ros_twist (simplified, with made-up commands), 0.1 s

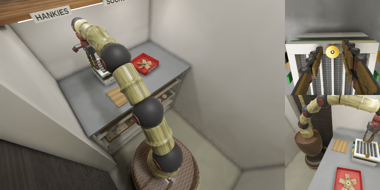R 791 -47 940, 0 -1 -100, 100 4 0, 40. Base. Camera 37 143 1512, 45 -39 -80, -65 -76 0

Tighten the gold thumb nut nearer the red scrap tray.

twist: {linear: {x: -0.001, y: -0.002, z: 0.024}, angular: {x: 0.00, y: 0.00, z: 0.00}}
gripper: {position: 0.040}
cmd_vel: {linear: {x: 0.000, y: 0.000}, angular: {z: 0.00}}
